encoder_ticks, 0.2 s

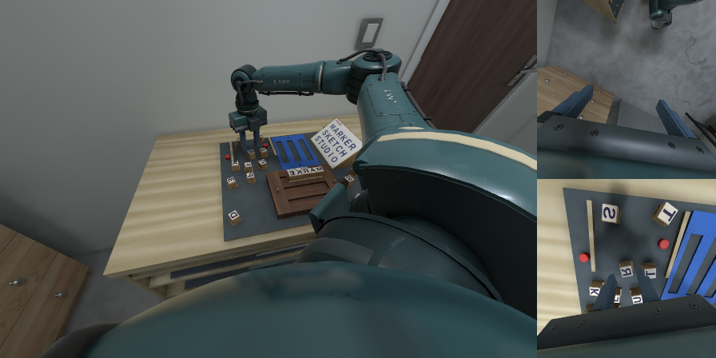R joints 104 61 -111 86 -83 82 38, 494 -393 69, 1 0 -100, -26 -96 -1, 36. L joints 100 89 -86 114 -84 102 -82, 349 430 147, 1 -1 -100, -95 30 -1, 110. Torso joints 366. Base. Head -46 46. Camera 86 -58 435, 48 -50 -72, -72 -69 0
3232,2748,790,3029,1108,2981,2485,36,3182,3064,1075,3344,1091,3209,1114,110,366,0,0,2048,1523,2568

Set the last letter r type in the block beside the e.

3232,2749,786,3032,1104,2972,2491,36,3182,3063,1075,3344,1092,3209,1114,110,366,0,0,2048,1524,2568
